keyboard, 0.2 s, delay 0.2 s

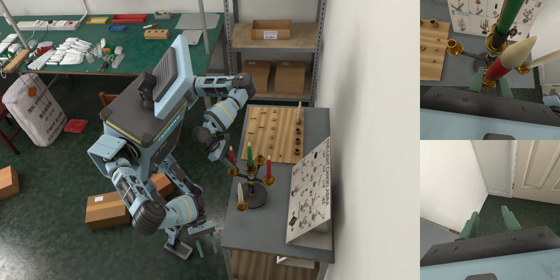R -176 1384 625, 25 54 -81, -96 1 -29, 50. L -43 1217 959, 60 77 -22, -34 0 -94, 27. Base. Camera 1445, -9 73 67, 99 12 0

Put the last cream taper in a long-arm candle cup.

L> a7 r4 w2 z9
